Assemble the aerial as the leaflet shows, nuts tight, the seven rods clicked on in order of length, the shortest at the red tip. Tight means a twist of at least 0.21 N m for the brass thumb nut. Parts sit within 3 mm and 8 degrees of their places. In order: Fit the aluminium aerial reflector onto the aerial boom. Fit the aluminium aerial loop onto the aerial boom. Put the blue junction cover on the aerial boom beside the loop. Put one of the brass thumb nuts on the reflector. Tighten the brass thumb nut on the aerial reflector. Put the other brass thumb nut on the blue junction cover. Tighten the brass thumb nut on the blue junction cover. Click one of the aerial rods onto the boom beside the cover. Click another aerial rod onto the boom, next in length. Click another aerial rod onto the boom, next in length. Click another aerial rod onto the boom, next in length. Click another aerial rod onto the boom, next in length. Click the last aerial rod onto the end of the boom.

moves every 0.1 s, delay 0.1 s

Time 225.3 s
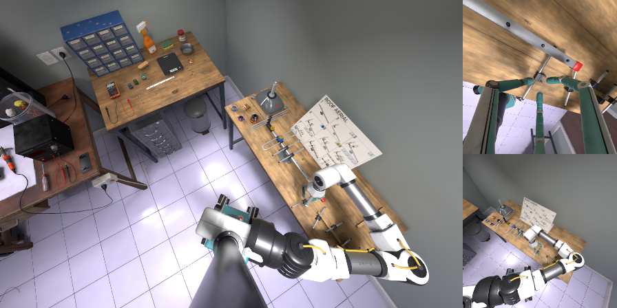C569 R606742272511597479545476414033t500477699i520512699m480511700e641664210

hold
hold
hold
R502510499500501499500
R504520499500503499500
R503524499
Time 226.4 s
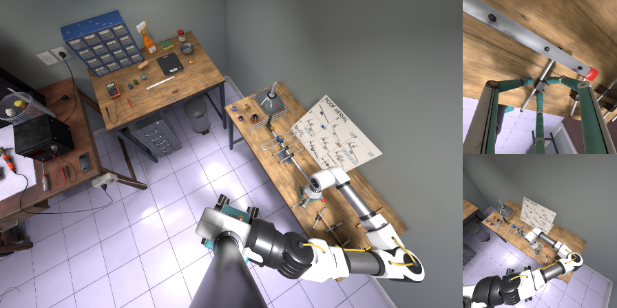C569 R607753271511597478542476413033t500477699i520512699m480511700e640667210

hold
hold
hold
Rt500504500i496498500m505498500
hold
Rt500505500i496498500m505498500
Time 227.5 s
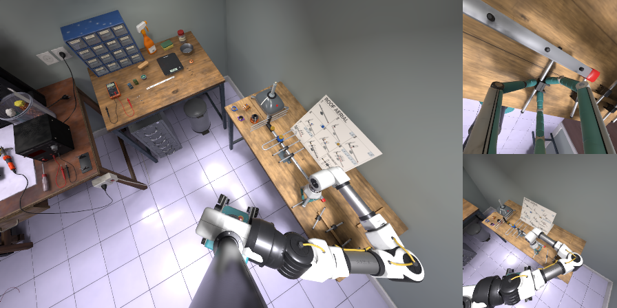C569 R607753272511597478542476413024t500486699i519510700m483510700e640667210

Rt500505500
Rt500505500
Rt500505500
Rt500507497i489493496m512492496
Rt500515493i477486491m523485490
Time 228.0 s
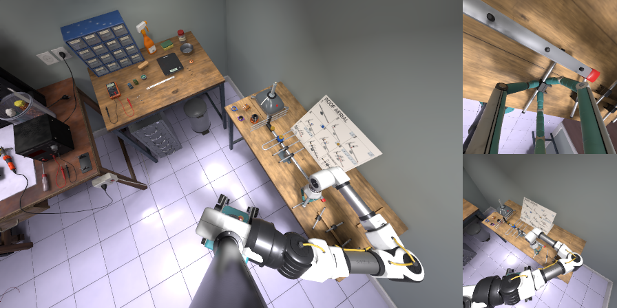C569 R607753272511597478542476413020t500492700i518511700m483511700e640667210

Rt500522489i468481485m532480484
R491497495i470483486m531482485
R479494489m530483486
R473487485i470484486
R476478487m530482486
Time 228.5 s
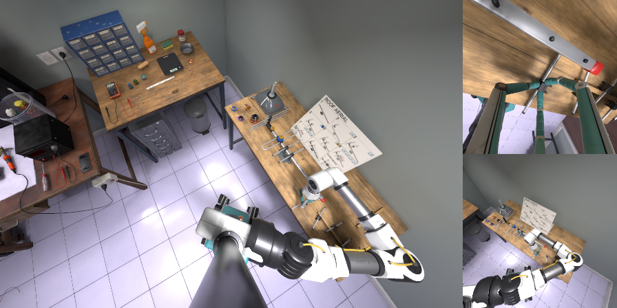C569 R603752269511597479542476413015t500494698i516509699m486509699e640667210

R485466492
R492454497500500501500
R498450501504499503500
R501455505512496507500
R504469509521494512500
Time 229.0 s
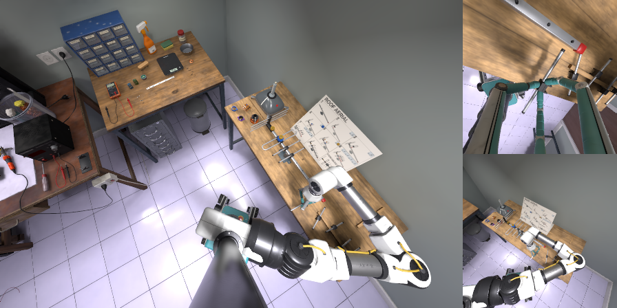C569 R598736267509598482544480412015t500494698i516509699m486509699e641663208

R506483513529491517500
R506494516534490521500e465443407
R505500516536489523500e459449416
R501503514536491524500e460464433
R498505510534492523500e466484448
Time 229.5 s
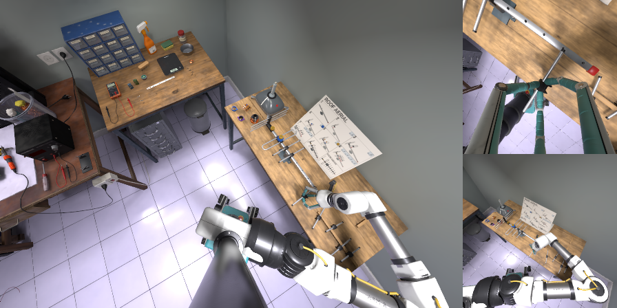C569 R598730277480595525554532422015t500494698i516509699m486509699e631643177

R495507506532493523500
R490509503530493523500
R486513501529493524500t500519492i469484486m531483486
R483521500527493522500
R484530501523494520500e509538510
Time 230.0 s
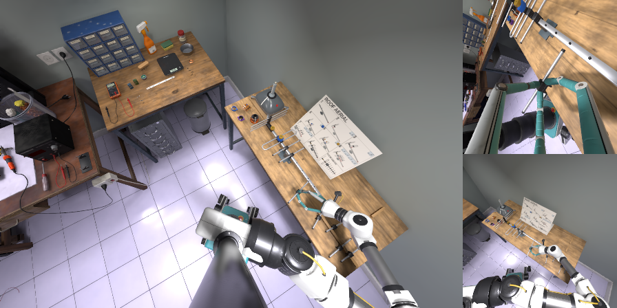C569 R592732281445561557541579454015t500494698i516509699m486509699e621644161

R488536501516496513500e517523523
R494539500508498507500e521510530
R497532499e517502525
R498521499e511500517
R498510499e506498509
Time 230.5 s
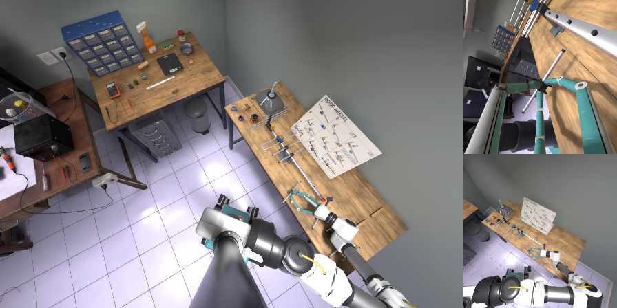C569 R587746282434540563529592472015t500494698i516509699m486509699e627654169

R498504500e503499506
R498501500e502498503
hold
Rm531484486
hold
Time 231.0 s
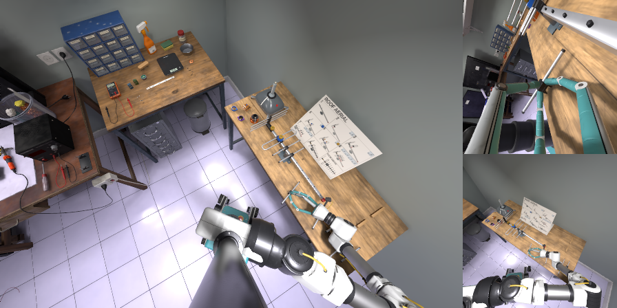C569 R587748282434541564529591472015t500494698i516509699m486509699e629653172

hold
R499504499
R499509499
hold
R499504500
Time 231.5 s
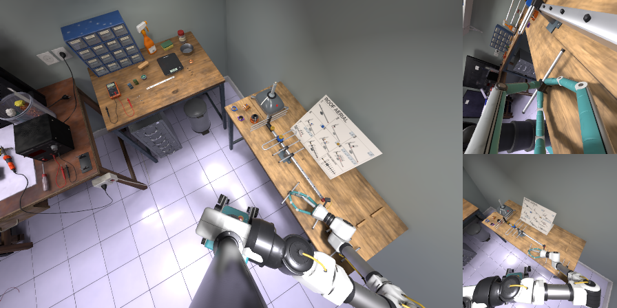C569 R587750282434540564529591472015t500494698i516509699m486509699e629654173

R499500500
hold
hold
Rt500518493i468485486
Rt500514495i476488490m524488490
Rt500505498i492496497m509496497
